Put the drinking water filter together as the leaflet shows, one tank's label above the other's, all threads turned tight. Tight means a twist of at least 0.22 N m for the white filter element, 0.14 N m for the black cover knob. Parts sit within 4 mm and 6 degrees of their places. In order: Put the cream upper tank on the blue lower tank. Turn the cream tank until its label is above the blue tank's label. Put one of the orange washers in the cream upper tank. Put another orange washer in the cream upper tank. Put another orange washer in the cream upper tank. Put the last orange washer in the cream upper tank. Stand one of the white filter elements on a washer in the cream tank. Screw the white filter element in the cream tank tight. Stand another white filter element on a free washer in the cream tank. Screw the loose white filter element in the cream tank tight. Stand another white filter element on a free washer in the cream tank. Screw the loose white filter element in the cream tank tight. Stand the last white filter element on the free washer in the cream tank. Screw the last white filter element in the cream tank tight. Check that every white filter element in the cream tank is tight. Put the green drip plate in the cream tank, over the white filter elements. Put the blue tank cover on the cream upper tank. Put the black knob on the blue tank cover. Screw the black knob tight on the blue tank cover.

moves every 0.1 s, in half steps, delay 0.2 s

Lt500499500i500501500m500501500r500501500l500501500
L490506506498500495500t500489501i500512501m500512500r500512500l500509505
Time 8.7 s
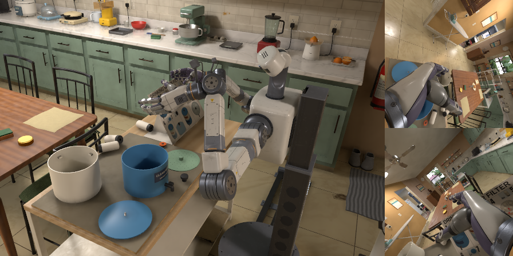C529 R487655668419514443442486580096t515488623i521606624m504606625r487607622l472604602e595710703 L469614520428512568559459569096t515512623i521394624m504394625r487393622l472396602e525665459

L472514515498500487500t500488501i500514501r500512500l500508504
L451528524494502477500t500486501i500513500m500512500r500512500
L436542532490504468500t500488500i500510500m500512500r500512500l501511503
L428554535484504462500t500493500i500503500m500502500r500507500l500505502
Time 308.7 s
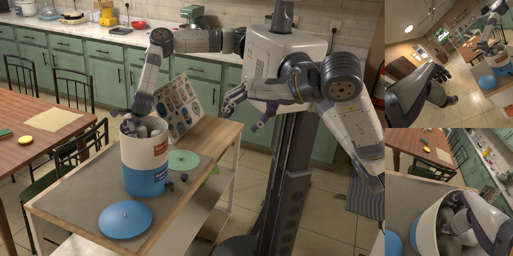C529 R443674545499600500452499588042t515516624i524573626m506573625r490540566l479539560e472590594 L531583416463591517582541461050t515486625i521421625m504421625r487420621l473418610e615612412

R501500498t502525495i499488497m500490496r500500497
Rt502529493i498486496m500487495l501500497
Rt502527493r500500497
Rt502528492i498484496m500486495r500500497l501501497
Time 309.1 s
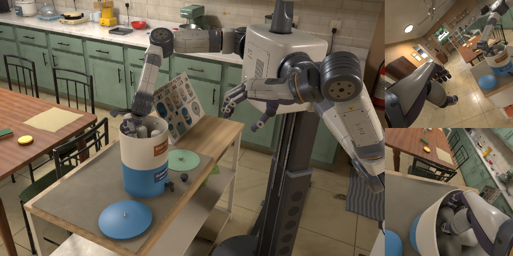C529 R443674545499600500452499588037t515519624i524572625m506571625r490540564l479539557e472590594 L531583416463591517582541461050t515486625i521421625m504421625r487420621l473418610e615612412

Rr500500497
Rr500500497l500500498
Rr500500497l500500498
R500502500
R500506500r500501498l500501498
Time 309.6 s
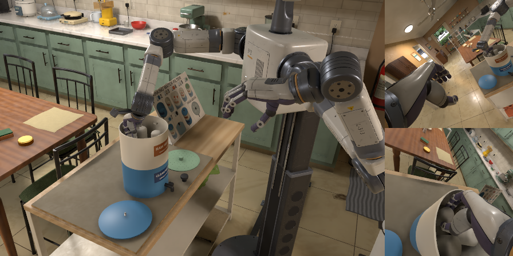C529 R443674545499600500452500588037t515519624i524571625m507571625r490540559l479540553e472590594 L531583417463591517582541461050t515486625i521421625m504421625r487420621l473418610e615612412

R500508500500504500500
R500510500498514499500
R500508500499526497500t502528493r500501498l500501499
R500508500501532498500
R500508500501534498500
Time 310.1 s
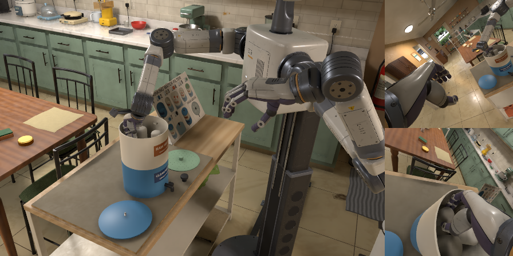C529 R443674545499600500456500590037t514519624i524571625m507571625r490541558l479541552e472591594 L531583417463591517582541461050t515486625i521421625m504421625r487420621l473418610e615612412

R503508499500534500500t508529493i498486497r499502499
R504508500500530500500
R504508500501518498500t512529493m498485495
Rt513528492m498484495
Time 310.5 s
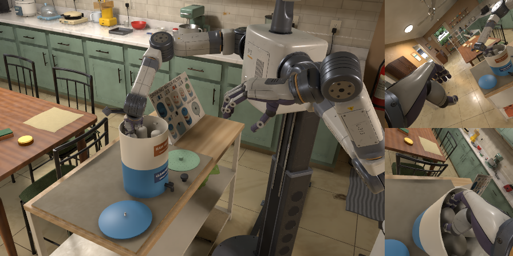C529 R442674545499600500476500597036t508519624i525569625m507572625r490542556l478541551e472594591 L531583416463591517582541461050t515486625i521421625m504421625r487420621l473418610e615612412

R504508500499504497500t514529492
Rt515529492
Rt514526494i497488497m499486496
Rt506512499i498494499m499493499
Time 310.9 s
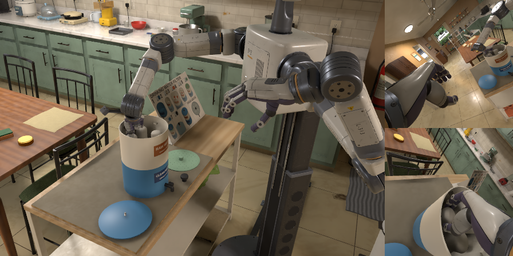C529 R443674545500600500483500599036t509519623i525569625m507572625r490543556l478542551e472595590 L531583417463591517582541461050t515486625i521421625m504421625r487420621l473418610e615612412

Rt499500500i500501500m500501500
Rt499498500i500502500m500502500
Rt500496500i500504500m500504500
R502504501500502500500t503493500i499509500m500508500r500499502l500499502
